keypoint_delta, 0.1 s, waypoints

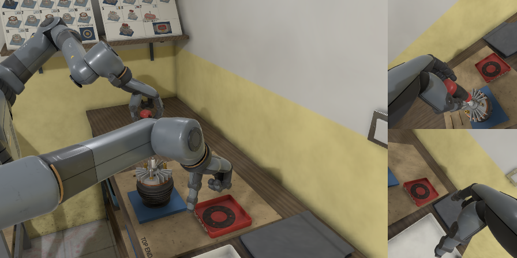R 27 454 600, 0 100 0, 68 0 73, 71, tips 17 -13 122, 29 105 124, 6 43 74, -13 40 66. L -146 386 878, -1 100 -1, -89 -1 -46, 40, tips 17 -18 124, 26 -75 125, 6 -75 125, -13 -41 66. Base. Camera 738, -1 43 90, 100 2 0

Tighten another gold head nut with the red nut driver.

R500500499501501501501499501t500500500i500500500m500500500r500500500 L500500499518500476483500529t500500500i500500500m500500500r500501500 B500500500
